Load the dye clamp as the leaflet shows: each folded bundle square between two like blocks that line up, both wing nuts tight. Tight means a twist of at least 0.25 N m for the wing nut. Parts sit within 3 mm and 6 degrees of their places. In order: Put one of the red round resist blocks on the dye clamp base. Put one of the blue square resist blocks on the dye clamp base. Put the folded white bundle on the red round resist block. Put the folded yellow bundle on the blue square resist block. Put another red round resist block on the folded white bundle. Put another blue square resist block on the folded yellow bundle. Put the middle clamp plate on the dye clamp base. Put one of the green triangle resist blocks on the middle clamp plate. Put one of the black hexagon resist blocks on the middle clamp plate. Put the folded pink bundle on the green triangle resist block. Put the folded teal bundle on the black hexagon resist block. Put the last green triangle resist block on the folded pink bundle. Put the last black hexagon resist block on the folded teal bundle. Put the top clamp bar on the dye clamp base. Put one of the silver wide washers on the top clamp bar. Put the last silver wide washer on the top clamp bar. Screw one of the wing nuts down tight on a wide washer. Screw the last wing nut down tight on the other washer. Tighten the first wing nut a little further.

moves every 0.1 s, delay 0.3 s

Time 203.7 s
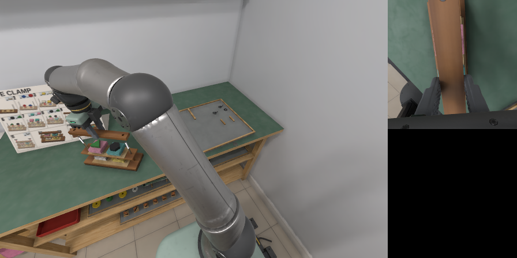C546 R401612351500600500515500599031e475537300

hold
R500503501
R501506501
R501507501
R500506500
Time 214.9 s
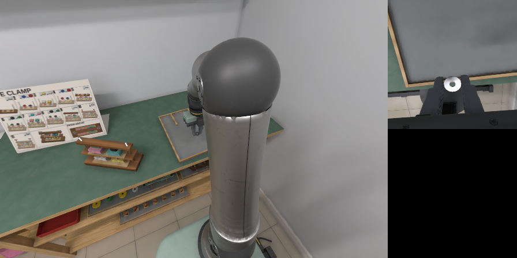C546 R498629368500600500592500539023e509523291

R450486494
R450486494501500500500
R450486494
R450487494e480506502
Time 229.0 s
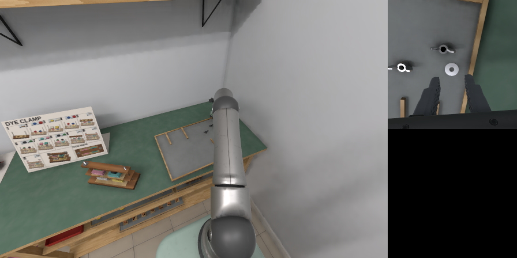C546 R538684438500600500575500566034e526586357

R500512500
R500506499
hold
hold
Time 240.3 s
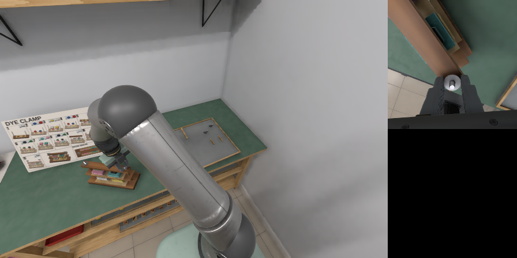C546 R414661341504600497560500580023e466544302

hold
R500500500501500500515
R500500500501500500513
R500500500500500500500
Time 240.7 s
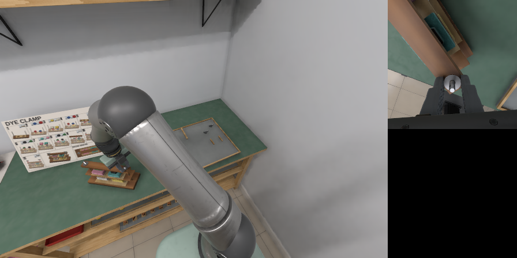C546 R414662341504600497560500580023e466544302

hold
R500494501
R502482501500499500500
R510477508500497500500
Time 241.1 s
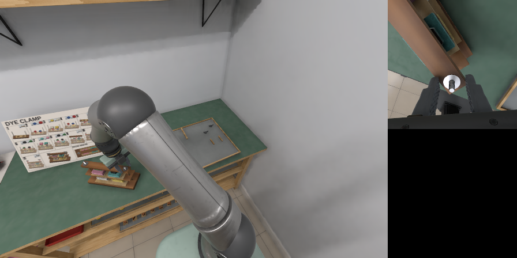C546 R414662341504600498561499580036e466544302

R523481520500493500500
R534491529500490500500
R539501532500489501500
R539506533500489501500
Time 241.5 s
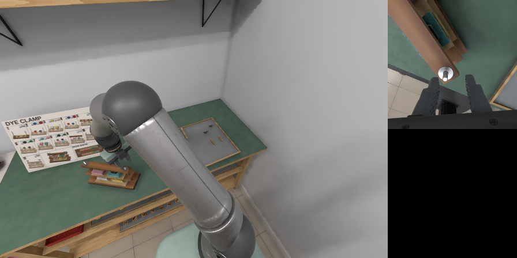C546 R417655344504600498557499582036e469541301

R540508533500489500500
R540508533500488500500
R540508534501488500500
R540508534501489500500
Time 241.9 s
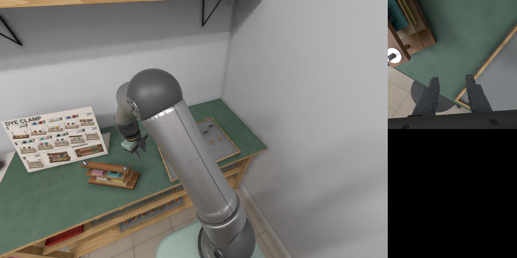C546 R434655358503600499543500590036e479539307

R540508533500489501500
R540508534500488501500
R540508534500488500500
R539507533500489500500e516508519
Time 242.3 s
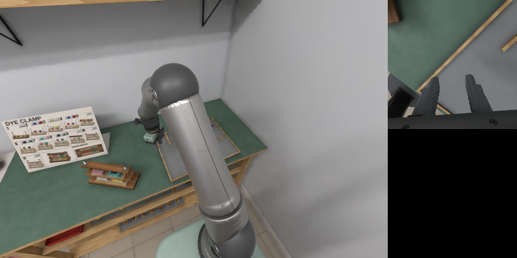C546 R452659373503600500526500597036e487540316

R539508533500489500500
R540508534501489501500
R540508533501489501500
R540507533500488500500
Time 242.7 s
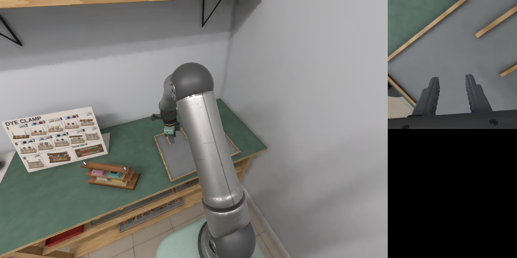C546 R468662386503600500510500600036e495543325

R540508533500488500500
R540508534500489501500
R540508533500489501500
R539508533500488500500
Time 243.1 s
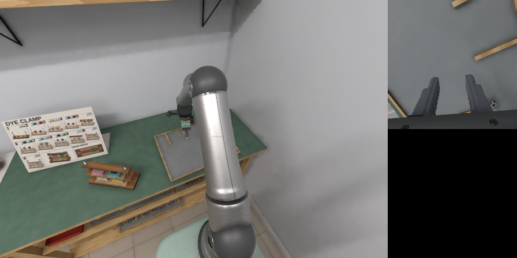C546 R489666403502600500489500599036e505549335

R539508534501488500500
R539508533501489501500
R537510530500490501500
R528513523500492500500
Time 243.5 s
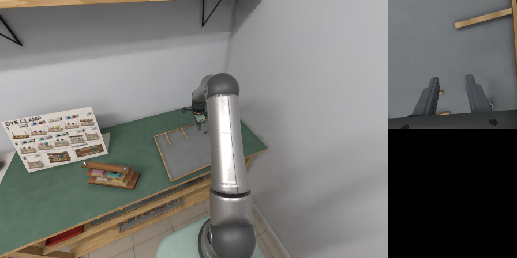C546 R506670418501600500472500596036e517558344

R514516513
R505514505501499500500
hold
hold
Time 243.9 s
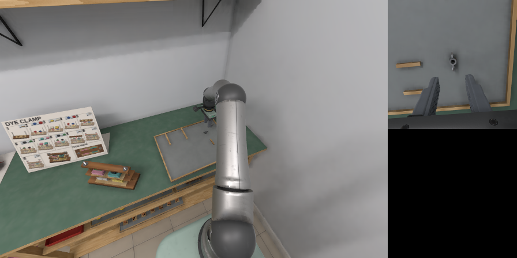C546 R520675429500600500459500591036e526570351

hold
hold
R497510498500500500492
R494520497500501500500
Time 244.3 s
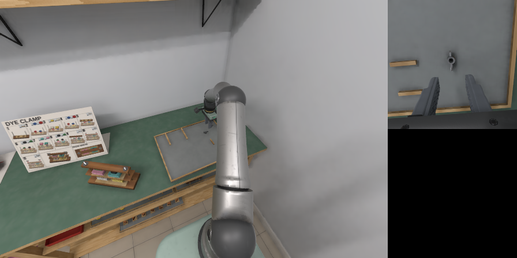C546 R521677430500600500458500591036e527573352

R493527497500502500500
R495527497500502500500
R497524498
R498517500
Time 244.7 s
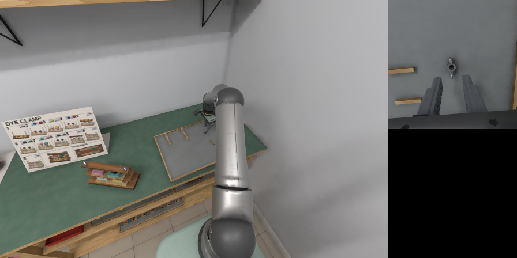C546 R520683429500600500459500591028e526574353

R499509500
R500503500
hold
hold
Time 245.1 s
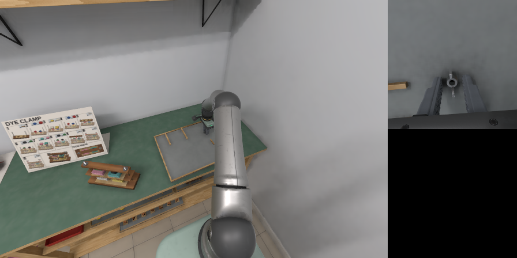C546 R518692428500600500461500592028e525580356

R500500500500500500472
hold
hold
hold
R500498500
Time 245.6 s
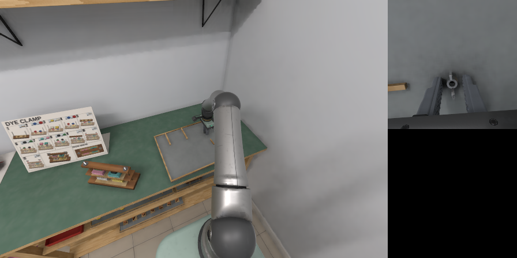C546 R518693428500600500461500592023e525581356

R500492500
R500485500
R500479500
R500476500
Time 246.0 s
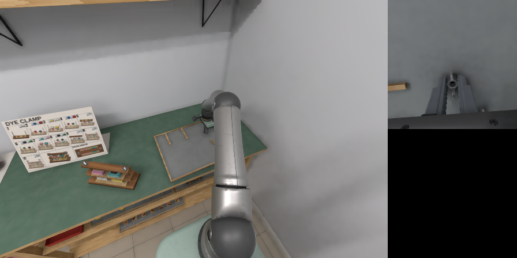C546 R518692428500600500461500592014e525580356

R500480500
R500486499
R500493500
hold
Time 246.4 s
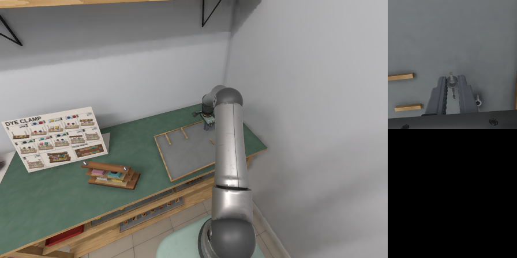C546 R518684429500600501461499592014e525575353

hold
hold
R490497494500497500500
R477495488500493500500
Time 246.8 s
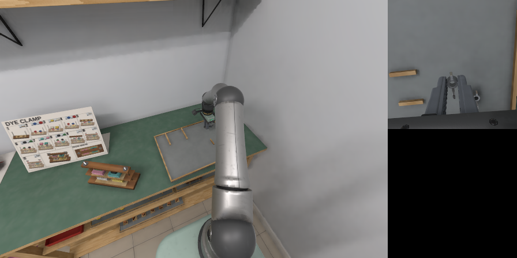C546 R518680428500600500461500592014e526573352

R465491483500490500500
R459490479500488500500
R455489476500486500500e478480487
R452489475500486500500
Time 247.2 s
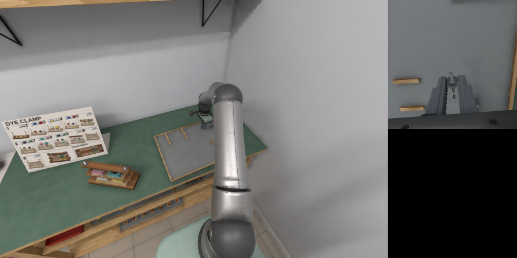C546 R511679425500600500454500589014e524570351

R452489475500486500500
R453488475500486501500
R453488475500486501500
R453489476500486500500
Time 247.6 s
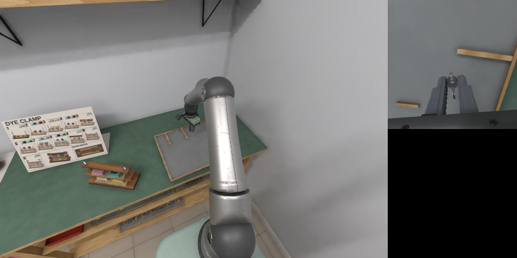C546 R491674415500600501437499577014e515562346

R453489476500486500500
R452489475500486501500
R453489475500486501500
R453489475500485500500
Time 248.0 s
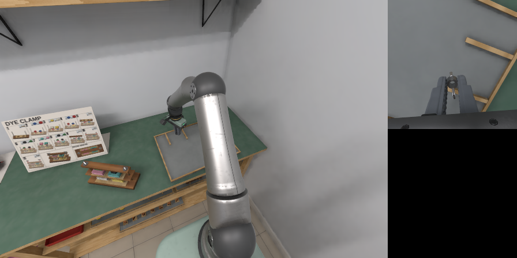C546 R470669404499600501421499561014e506556341

R453489475500486500500
R452489476500486501500
R452489476500486501500
R453489476500486500500
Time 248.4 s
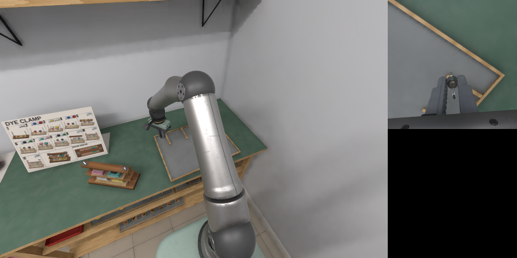C546 R448664393498600501409498542014e498553336

R453489475500486500500
R453489475500486501500
R452489475500486501500
R453489475500486501500
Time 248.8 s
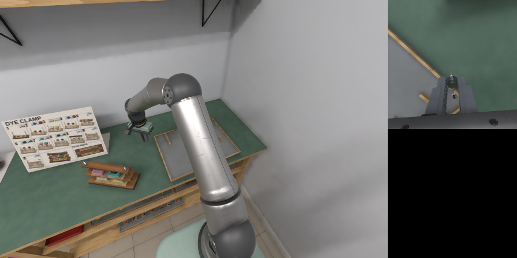C546 R429659383498600501403498524014e489553333

R453489475500486501500
R453489476500486501500
R452489475500486500500
R453489475500486500500
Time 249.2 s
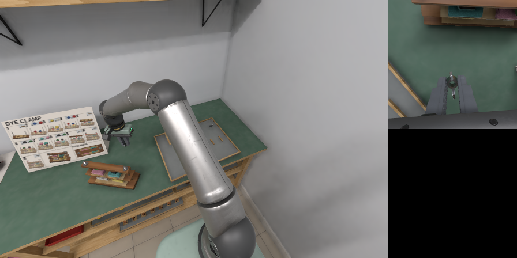C546 R408654372497600500400497502014e479555330

R452489475500486501500
R453489476500486501500
R455490476500486501500
R459492478500488501500
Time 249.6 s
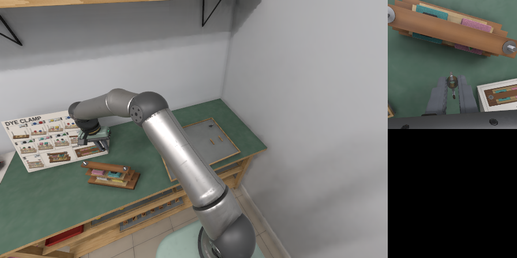C546 R384648360496600499403496478014e467562327

R471501485500492500500
R484509492500495500500
R494508497
hold
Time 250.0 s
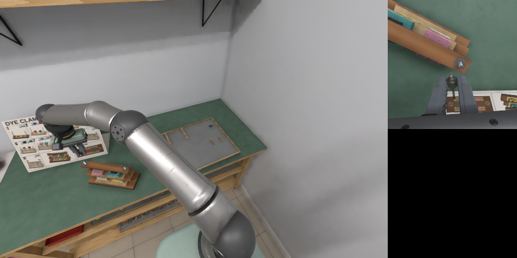C546 R365645350496600498409495459014e453573321

hold
hold
R500507501
R500515501499500499500
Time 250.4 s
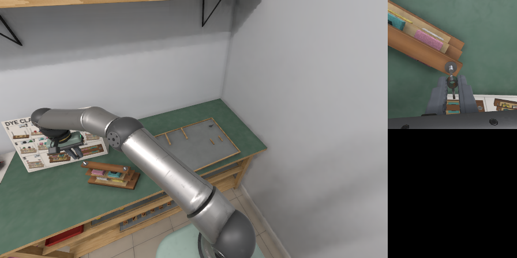C546 R362647348496600498410495457014e449577319

R500518501499500498500
R500516500
R500512500500500499500
R500508501
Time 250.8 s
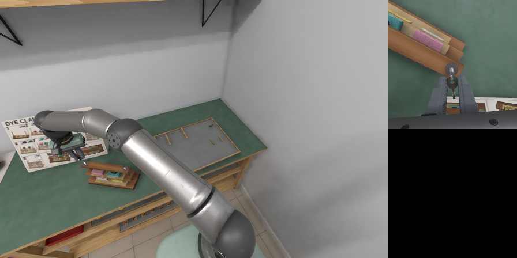C546 R362652349497600497410496457014e449579320

R500507500
R501506500
R500504500
hold
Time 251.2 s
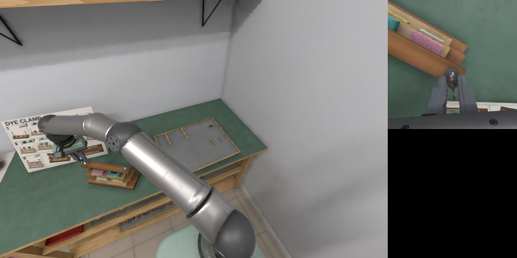C546 R362656349498600497410497457014e447583320

R500500500
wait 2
R500503500
R500505500
R500506500
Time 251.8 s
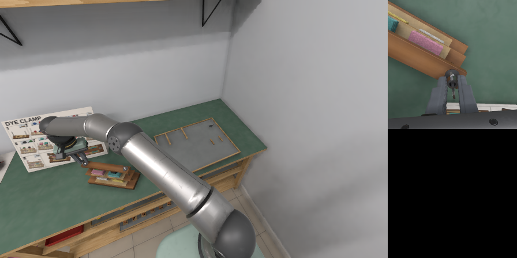C546 R362658349498600497410497457014e447583320

R500506500
hold
hold
R500503500500524500500
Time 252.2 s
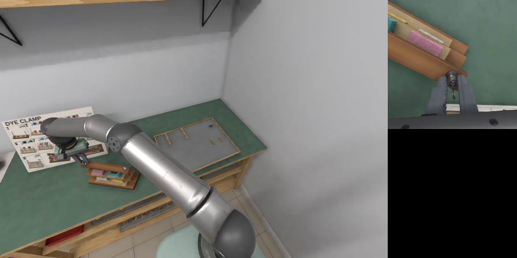C546 R362660349498600497410497457014e447584320

R500503500500548500500
R500503500500555500500
R500503500500556500500
R500503500500556500500
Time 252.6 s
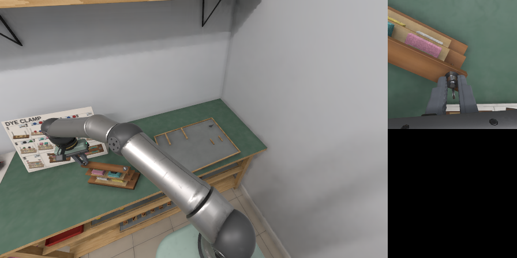C546 R362660349497600497405497470014e447583320

R500503500500556500500
R500503500500557500500
R499503501500557500500
R499502501500556500500
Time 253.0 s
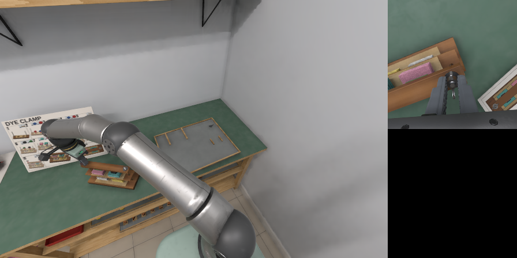C546 R362660349496600500415497552014e446579317

R499502501500556500500
R499502501500557500500
R499502501501556500500
R499502501501556500500
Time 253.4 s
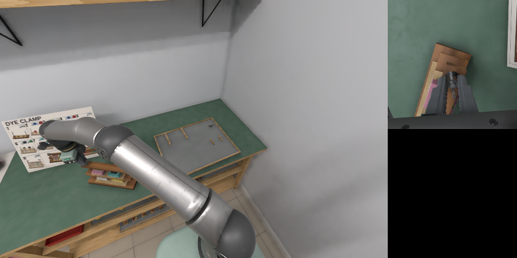C546 R362660349498600503484497599014e444578312

R500502501501557500500
R500502501501557500500
R500502501501556500500
R500502501501556500500
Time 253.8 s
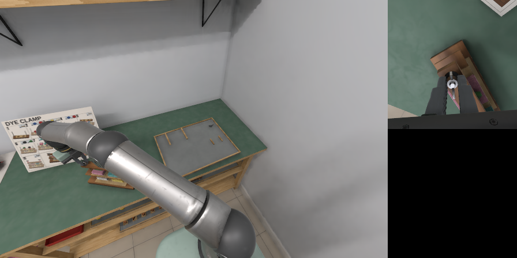C546 R362660349501600503564497577014e441580308

R500501501500556500500
R500501501500556500500
R500501501501557500500
R500501501501557499500
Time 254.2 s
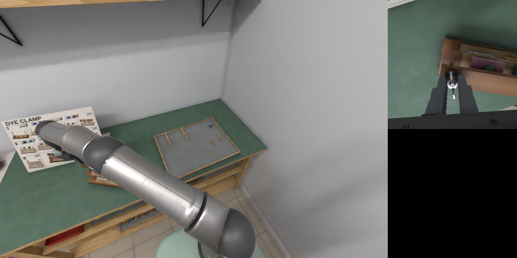C546 R362660349503600502600497501014e438583305

R500501501500556500500
R500501501500556500500
R501501501500556499500
R501501501501556499500
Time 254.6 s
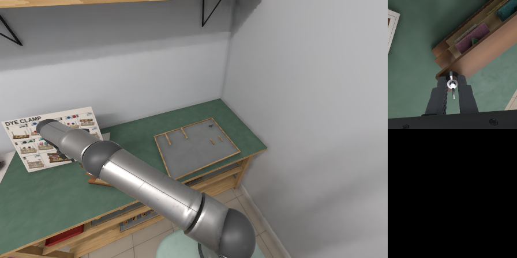C546 R362660349504600499566496425014e437586304

R500501501501552500500
R500501501500532500500
R500501501500511500500
hold
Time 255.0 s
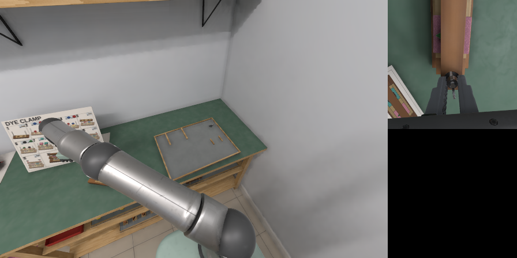C546 R362660349502600496486497401014e436585303

hold
R500501501500500500533
hold
hold
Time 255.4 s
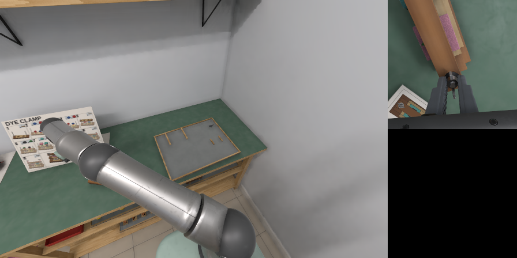C546 R362660349500600496459496409014e436585302

hold
R500499499500487500500
R500499500501464500500
R501500500501448500500
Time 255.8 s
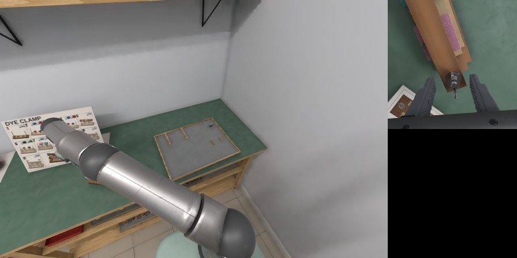C546 R362660349501600496458496409047e436585302

R501500500500444500500
R500500500500444500500
R500500501500444500500
R500500500500444500500
